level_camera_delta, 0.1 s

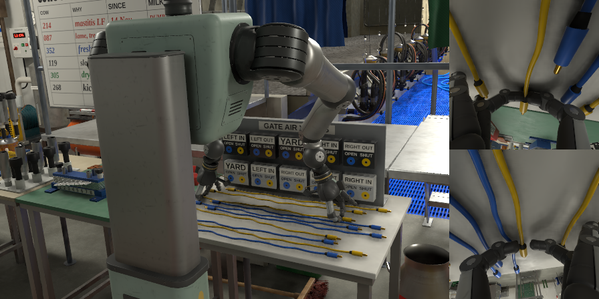R 352 664 1436, 36 93 -12, 49 -8 87, 15, tips 0 -16 128, 23 98 133, 0 16 130, -23 97 134. L -129 667 1712, -27 92 27, -50 11 -86, 1, tips 0 12 127, 23 -96 135, 0 -7 129, -23 -78 144. Base. Camera 668, -2 27 96, 100 6 0

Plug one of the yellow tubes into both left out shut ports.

R500504501500500500501t500499502i500507494m500500500r500505496 L499504499499500501499t500480485i500506504m500531471r500501500 B500500500
